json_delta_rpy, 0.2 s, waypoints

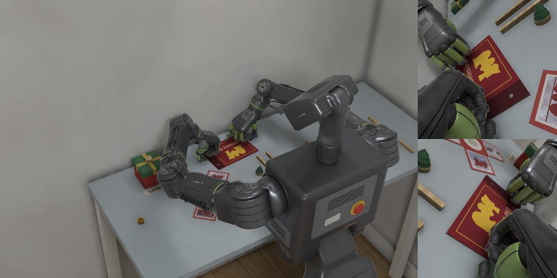R 588 -132 796, -1 2 -100, -9 100 2, 0, tips 16 22 106, 19 31 83, 6 43 75, -10 40 66, -28 98 106. L 576 26 799, 1 0 -100, -8 100 0, 0, tips 17 -25 106, 19 -31 83, 6 -43 74, -10 -40 66, -22 -40 59. Base. Camera -822 840 2250, 66 -38 -64, -50 -86 0

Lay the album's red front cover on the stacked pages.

{"right": {"position": {"x": 0.3, "y": -0.1, "z": -0.6}, "rotation": {"roll": -0.3, "pitch": 0.4, "yaw": -0.4}, "grip": 0.01, "thumb": {"thumb_x": 0.4, "thumb_y": -0.7, "thumb_z": -0.2}, "index": {"index_x": -0.2, "index_y": 0.6, "index_z": 0.5}, "middle": {"middle_x": 0.0, "middle_y": 0.2, "middle_z": -0.5}, "ring": {"ring_x": -0.2, "ring_y": 0.2, "ring_z": 0.4}, "little": {"little_x": -0.3, "little_y": 0.3, "little_z": -0.4}}, "left": {"position": {"x": 0.4, "y": -0.4, "z": -3.3}, "rotation": {"roll": -1.0, "pitch": -0.5, "yaw": -0.1}, "thumb": {"thumb_x": 0.3, "thumb_y": 0.4, "thumb_z": 0.5}, "index": {"index_x": -0.2, "index_y": -0.2, "index_z": 0.0}, "middle": {"middle_x": 0.0, "middle_y": 0.1, "middle_z": -0.6}, "little": {"little_x": 0.2, "little_y": 0.0, "little_z": -0.6}}, "base": {"forward": 0.0, "left": 0.1, "turn_left": 0.0}}
